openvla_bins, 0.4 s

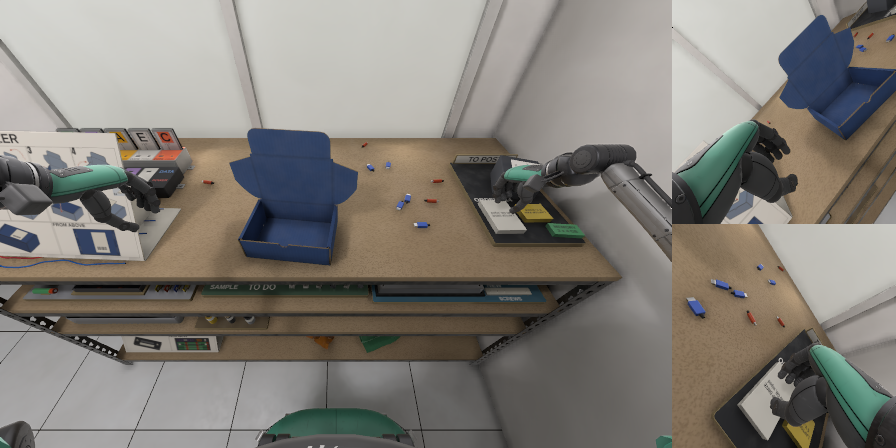R 444 -53 632, 17 64 75, -31 -69 66, 29, tips 15 25 124, 21 69 126, 4 69 125, -12 70 121, -27 72 110. L -361 -15 452, 5 58 81, -34 78 -53, 30, tips 15 -24 124, 21 -69 125, 4 -70 125, -12 -70 122, -28 -72 110. Base. Head 0 42. Camera 1335, 0 -68 -73

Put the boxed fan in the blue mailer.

201 119 142 130 165 164 78 128 128 128 128 128 128 128 128 128 128 128 128 128 128 128 128 128 128 128 128 128 82 128 128 128 128 128 128 128 128 128 128 128 128 128 128 128 128 128 128 128 128
